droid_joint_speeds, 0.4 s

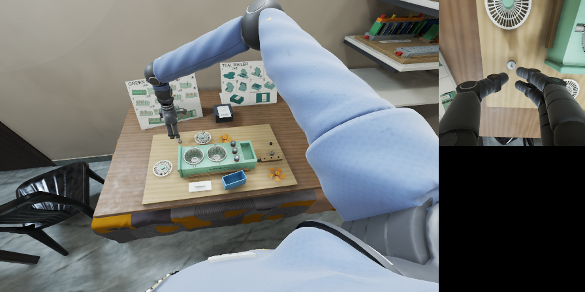R joints 99 11 -121 81 -63 12 -9, 848 8 903, 0 -1 -100, -98 18 0, 13, tips 0 -18 176, 15 17 178, -15 17 178. Torso joints 778. Base. Head -18 50. Camera 132 -27 1589, 61 -19 -77, -30 -95 0

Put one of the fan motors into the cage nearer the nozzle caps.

[-0.03, 0.00, -0.01, -0.03, 0.02, -0.02, -0.02, 0.90, 0.000, 0.000, 0.000, 0.000, 0.000, 0.000, 0.000, 0.000, 0.000, 0.000, 0.000, 0.000, 0.000, 0.00, 0.00]
